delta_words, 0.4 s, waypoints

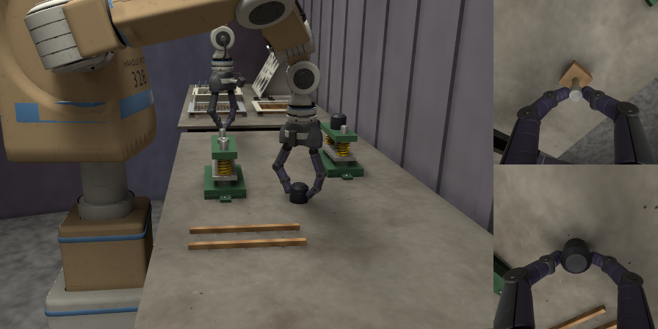R 110 333 895, 0 100 1, 84 0 -54, 32, tips 0 -24 145, 0 25 146. L -67 272 1276, 0 100 0, -69 0 -72, 12, tips 0 15 146, 0 -14 146. Base. Camera 360, 0 30 95, 100 0 0

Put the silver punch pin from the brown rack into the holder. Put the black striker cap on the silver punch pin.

R up 13 tipaway 0 close 14t500521492i500468486 L up 24 close 12t500480490i500530483 B500500500
